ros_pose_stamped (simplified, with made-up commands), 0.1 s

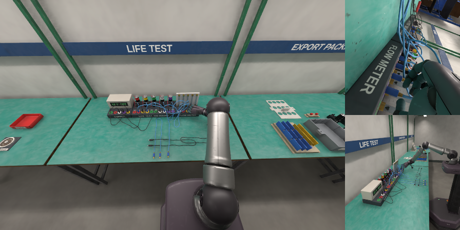R 745 -37 76, 92 21 -34, -20 98 5, 11, tips 17 28 106, 18 66 108, 6 44 74, -10 41 66, -22 39 60. Base. Camera 22 151 785, 67 -2 -74, -3 -100 0
pose: {position: {x: 0.7446, y: -0.0368, z: 0.0757}, orientation: {x: -0.066, y: 0.815, z: 0.080, w: 0.570}}
gripper: {position: 0.0114}
thumb: {thumb_x: 0.0169, thumb_y: 0.0284, thumb_z: 0.1064}
index: {index_x: 0.0177, index_y: 0.0657, index_z: 0.1075}
middle: {middle_x: 0.0062, middle_y: 0.0439, middle_z: 0.0742}
ring: {ring_x: -0.0103, ring_y: 0.0406, ring_z: 0.0658}
little: {little_x: -0.0217, little_y: 0.0391, little_z: 0.0597}
base: {forward: 0.0000, left: 0.0000, turn_left: 0.000}

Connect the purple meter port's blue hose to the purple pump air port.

pose: {position: {x: 0.7313, y: -0.0368, z: 0.0807}, orientation: {x: -0.066, y: 0.815, z: 0.080, w: 0.570}}
gripper: {position: 0.0116}
thumb: {thumb_x: 0.0171, thumb_y: 0.0274, thumb_z: 0.1063}
index: {index_x: 0.0177, index_y: 0.0655, index_z: 0.1074}
middle: {middle_x: 0.0062, middle_y: 0.0440, middle_z: 0.0744}
ring: {ring_x: -0.0103, ring_y: 0.0406, ring_z: 0.0659}
little: {little_x: -0.0210, little_y: 0.0393, little_z: 0.0591}
base: {forward: 0.0000, left: -0.0002, turn_left: 0.000}
